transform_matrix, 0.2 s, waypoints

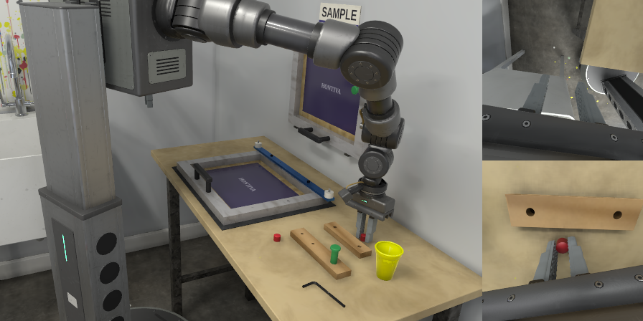R 312 -611 12, 0 0 -100, 18 98 0, 17. L 400 340 170, 0 0 -100, -50 -87 0, 40. Base. Camera -649 -964 602, 72 58 -37, 63 -77 3
right matrix: -0.983 0.182 0.000 0.312 0.182 0.983 -0.001 -0.611 0.000 -0.001 -1.000 0.012; gripper: 0.017
left matrix: 0.865 -0.502 0.003 0.400 -0.502 -0.865 0.002 0.340 0.002 -0.004 -1.000 0.170; gripper: 0.040
base: 0.000 0.000 0.000

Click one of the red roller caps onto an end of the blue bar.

right matrix: -0.983 0.182 0.001 0.315 0.182 0.983 -0.002 -0.603 -0.001 -0.002 -1.000 0.026; gripper: 0.000
left matrix: 0.865 -0.501 0.003 0.400 -0.501 -0.865 0.002 0.340 0.002 -0.004 -1.000 0.170
